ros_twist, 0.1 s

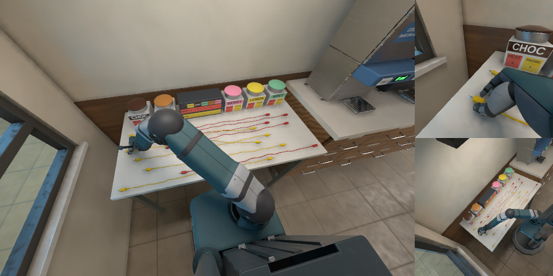R 514 526 15, -11 59 -80, 99 11 -6, 11, tips 15 28 125, 15 64 125, 6 44 75. Base. Head -12 55. Camera 10 158 733, 56 -12 -82, -21 -98 0

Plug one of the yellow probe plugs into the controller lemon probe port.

twist: {linear: {x: 0.000, y: 0.000, z: 0.000}, angular: {x: 0.00, y: 0.00, z: 0.00}}
gripper: {position: 0.006}
thumb: {thumb_x: -0.001, thumb_y: 0.060, thumb_z: 0.000}
index: {index_x: 0.006, index_y: -0.056, index_z: -0.004}
middle: {middle_x: 0.000, middle_y: 0.000, middle_z: 0.000}
cmd_vel: {linear: {x: 0.000, y: 0.000}, angular: {z: 0.00}}
head: {pan: 0.00, tilt: 0.00}
